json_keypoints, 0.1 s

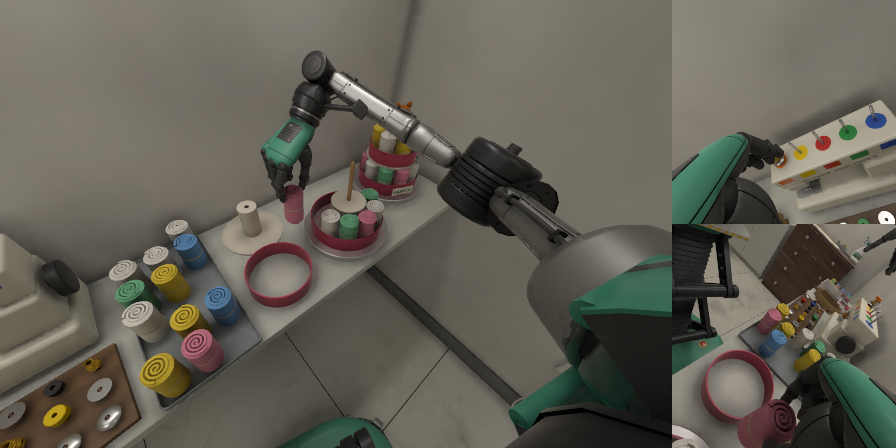R 545 -136 177, 0 2 -100, -48 88 2, 24, tips 15 20 124, 14 72 125, 6 44 69, -10 41 62, -22 40 56. L 352 418 340, 1 0 -100, -86 -51 -1, 96, tips 15 12 123, 21 -106 124, 4 -106 125, -13 -107 122, -28 -104 102. Base. Head -24 39. Camera 134 -35 512, 62 -32 -72, -40 -91 5
{"right": {"points": [544.6, -137.9, 297.1, 555.0, -154.7, 176.7, 534.1, -116.5, 177.5], "thumb": [15.1, 19.6, 124.1], "index": [14.4, 72.3, 125.4], "middle": [6.4, 44.0, 69.2], "ring": [-10.3, 40.6, 61.8], "little": [-21.7, 40.3, 56.1]}, "left": {"points": [350.9, 418.1, 459.8, 302.6, 387.9, 339.3, 402.1, 447.4, 340.3], "thumb": [15.1, 12.0, 123.1], "index": [21.1, -105.7, 124.2], "middle": [4.0, -106.2, 125.3], "ring": [-12.5, -106.9, 121.6], "little": [-28.1, -104.4, 102.2]}, "base": [0.0, 0.0, 0.000], "head": [-0.417, 0.681]}

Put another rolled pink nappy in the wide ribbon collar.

{"right": {"points": [563.7, -187.7, 309.7, 572.8, -198.1, 189.7, 555.0, -175.4, 189.8], "thumb": [15.2, 23.9, 123.5], "index": [14.8, 68.1, 124.7], "middle": [6.3, 44.1, 69.2], "ring": [-10.4, 40.7, 61.5], "little": [-21.4, 40.3, 56.2]}, "left": {"points": [351.0, 418.2, 459.7, 302.6, 388.0, 339.2, 402.2, 447.4, 340.1]}}
